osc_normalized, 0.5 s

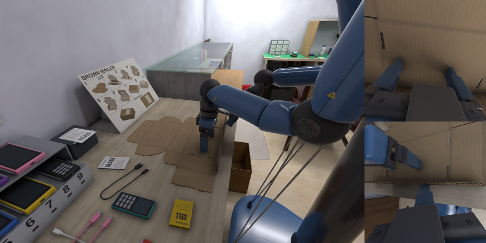R 323 -91 878, 46 41 -79, 27 -91 -31, 0. L 394 11 835, 1 0 -100, 0 -100 0, 94. Base. Camera 266 567 1266, 34 -79 -51, -93 -37 -3

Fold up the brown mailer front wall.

[-0.094, -0.009, -0.025, 0.000, 0.000, 0.000, 0.99, 0.000, 0.000, 0.000, 0.000, 0.000, 0.000, -1.00, 0.000, 0.000, 0.000]
